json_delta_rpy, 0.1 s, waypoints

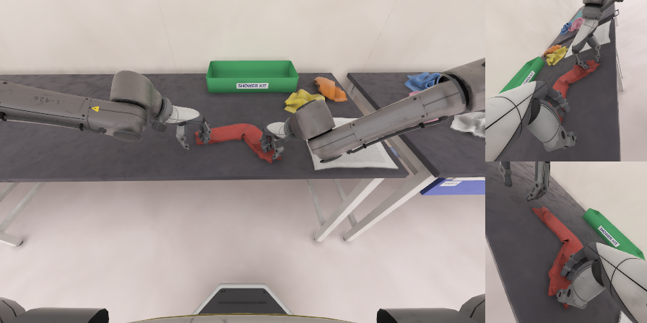R 578 -98 19, 0 0 -100, 87 48 0, 26, tips 15 30 134, 25 72 135, 7 72 135, -11 72 131. L 569 150 73, 0 0 -100, -67 74 0, 40, tips 14 -23 134, 25 -79 135, 6 -79 135, -11 -79 132. Base. Head 0 49. Camera 133 0 481, 66 0 -75, 0 -100 0

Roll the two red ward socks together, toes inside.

{"right": {"position": {"x": -0.1, "y": -0.5, "z": -5.9}, "rotation": {"roll": 0.0, "pitch": -0.1, "yaw": 0.9}, "thumb": {"thumb_x": 0.0, "thumb_y": -0.8, "thumb_z": -0.3}, "index": {"index_x": 0.0, "index_y": -1.7, "index_z": 0.0}, "middle": {"middle_x": 0.0, "middle_y": -0.8, "middle_z": 0.0}, "ring": {"ring_x": 0.0, "ring_y": 0.8, "ring_z": 0.0}}, "left": {"position": {"x": 0.2, "y": -0.2, "z": -0.3}, "rotation": {"roll": 0.0, "pitch": 0.5, "yaw": 0.0}, "thumb": {"thumb_x": -0.3, "thumb_y": 0.3, "thumb_z": 0.1}, "index": {"index_x": 0.1, "index_y": -0.3, "index_z": -0.3}, "middle": {"middle_x": 0.0, "middle_y": 0.1, "middle_z": 0.0}, "ring": {"ring_x": 0.0, "ring_y": -0.5, "ring_z": 0.5}}, "head": {"pan": 0.1, "tilt": 0.0}}
